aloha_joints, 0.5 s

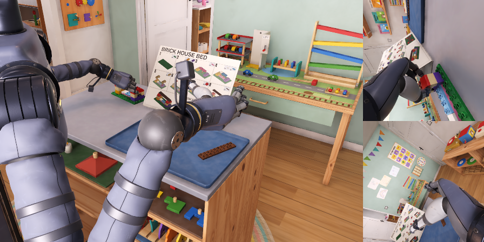R joints 0 38 30 141 73 -60 95, 441 -245 1174, 40 92 3, 90 -39 -19, 96, tips 15 -12 123, 21 106 124, 4 106 125, -13 107 122, -28 104 102. L joints -16 53 25 79 107 -51 -129, 478 590 835, 71 30 -64, -39 92 -1, 15, tips 13 -26 124, 15 -67 125, 7 -45 62, -10 -43 56, -22 -42 51. Torso joints 682. Base. Camera 123 -782 1421, 36 80 -47, 92 -40 2
[-0.288, 0.925, 0.439, 1.377, 1.861, -0.893, -2.254, 0.15, 0.013, -0.026, 0.124, 0.015, -0.067, 0.125, 0.007, -0.045, 0.062, -0.010, -0.043, 0.056, -0.022, -0.042, 0.051, 0.006, 0.657, 0.530, 2.464, 1.270, -1.049, 1.655, 1.00, 0.015, -0.012, 0.123, 0.021, 0.106, 0.124, 0.004, 0.106, 0.125, -0.013, 0.107, 0.122, -0.028, 0.104, 0.102, 0.682, 0.000, 0.000, 0.000]

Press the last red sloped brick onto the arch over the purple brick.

[-0.290, 0.936, 0.440, 1.381, 1.855, -0.901, -2.235, 0.01, 0.019, -0.049, 0.117, 0.019, -0.044, 0.118, 0.007, -0.045, 0.063, -0.010, -0.043, 0.056, -0.021, -0.041, 0.051, 0.011, 0.660, 0.526, 2.464, 1.266, -1.050, 1.661, 1.00, 0.015, -0.012, 0.123, 0.021, 0.106, 0.124, 0.004, 0.106, 0.125, -0.013, 0.107, 0.122, -0.028, 0.104, 0.102, 0.681, 0.000, 0.000, 0.000]
